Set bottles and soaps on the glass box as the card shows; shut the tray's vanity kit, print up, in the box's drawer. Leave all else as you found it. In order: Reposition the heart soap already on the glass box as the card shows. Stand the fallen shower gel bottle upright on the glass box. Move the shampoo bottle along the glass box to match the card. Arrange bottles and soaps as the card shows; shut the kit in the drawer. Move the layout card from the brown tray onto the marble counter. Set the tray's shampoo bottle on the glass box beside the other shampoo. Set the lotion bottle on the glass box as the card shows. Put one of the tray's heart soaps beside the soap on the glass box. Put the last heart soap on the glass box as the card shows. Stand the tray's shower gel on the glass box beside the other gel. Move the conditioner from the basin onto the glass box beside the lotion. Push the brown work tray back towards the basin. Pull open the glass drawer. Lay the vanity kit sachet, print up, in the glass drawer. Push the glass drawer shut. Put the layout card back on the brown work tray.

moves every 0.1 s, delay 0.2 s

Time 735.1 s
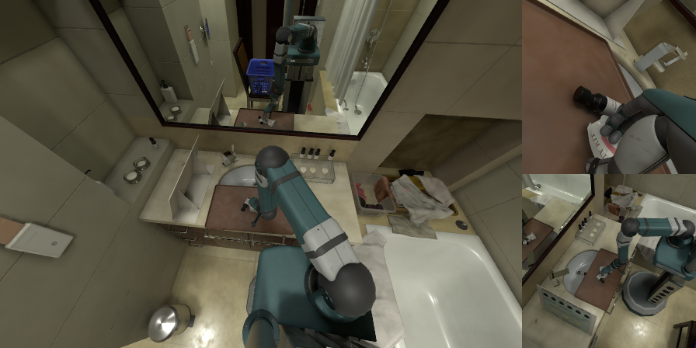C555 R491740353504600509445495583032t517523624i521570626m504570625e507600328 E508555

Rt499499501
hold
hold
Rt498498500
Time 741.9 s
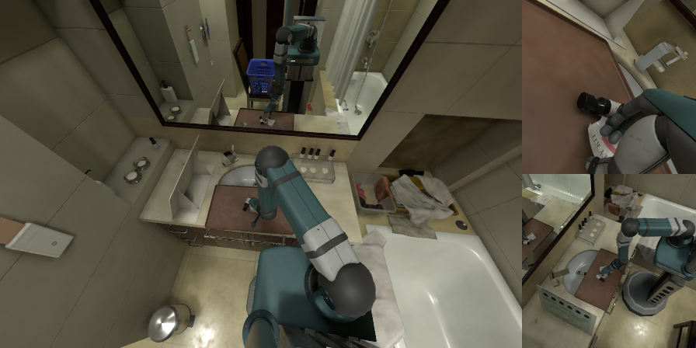C555 R491740353504600509445495583031t519524624i521570626m504570625e507600328 E508555

Rt492499500
hold
Rt491499499
hold
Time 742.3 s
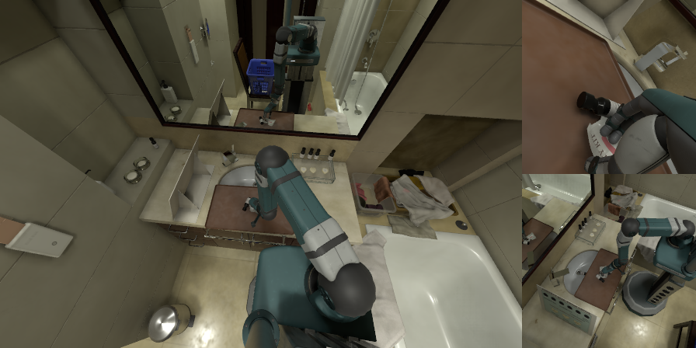C555 R491739353504600509445495584031t518524625i521570626m504570625e507600329 E508555

Rt491499499
Rt492499500
hold
hold
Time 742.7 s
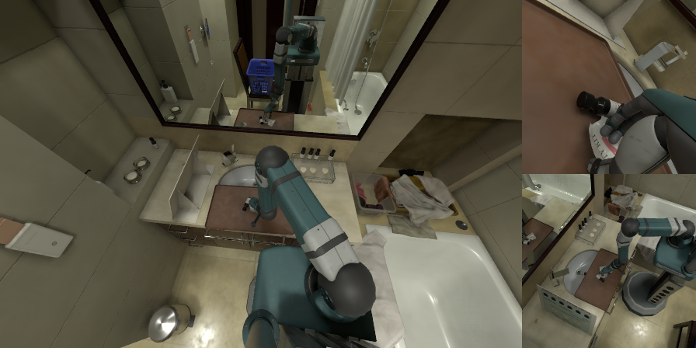C555 R491740353504600509445495584031t514524624i521570626m504570625e507600328 E508555

Rt496498500
Rt498498500
hold
Rt500499500
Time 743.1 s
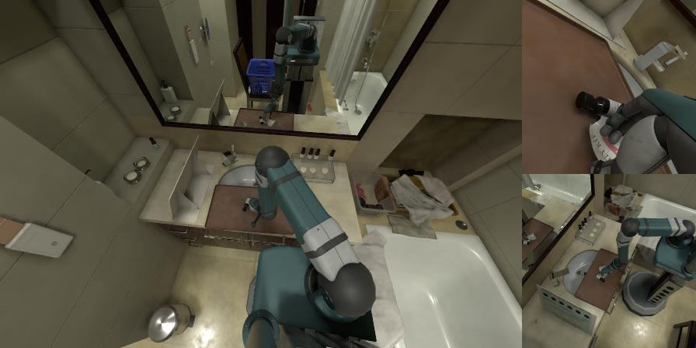C555 R491740353504600509445495583032t511523624i521570626m504570625e507600329 E508555

Rt501499500
Rt502499501
Rt503499501
Rt504499501
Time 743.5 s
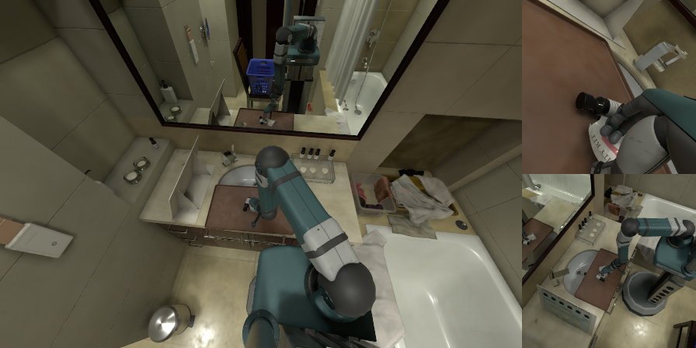C555 R491740353504600509445495583032t511523624i521570626m504570625e507600328 E508555

hold
Rt505499500
Rt506499500
hold
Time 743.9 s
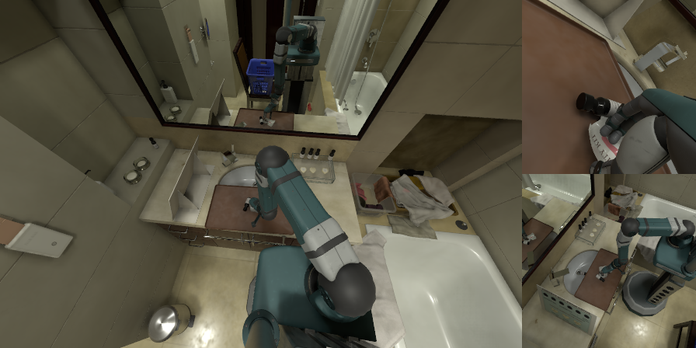C555 R491740353504600509445495583032t511523624i521570626m504570625e507600328 E508555

Rt507500501
Rt508500501
R500504499499501501500
R499505499498503501500t509500501
